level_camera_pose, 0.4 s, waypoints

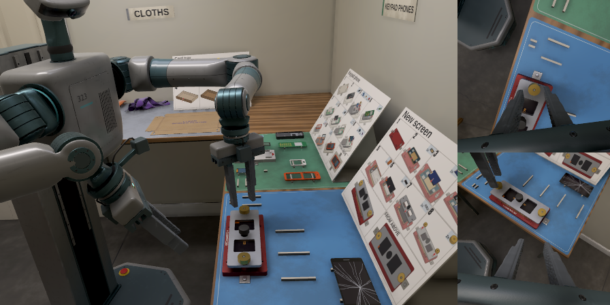R -135 444 570, 49 85 22, 41 0 -91, 42. L 3 502 798, 4 100 -5, 90 -2 44, 42. Camera 576, -3 42 91, 100 7 0
R466611393549585522541500409042 L501626450504600495590498544042

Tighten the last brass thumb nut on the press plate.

L499621451509599487543508590042
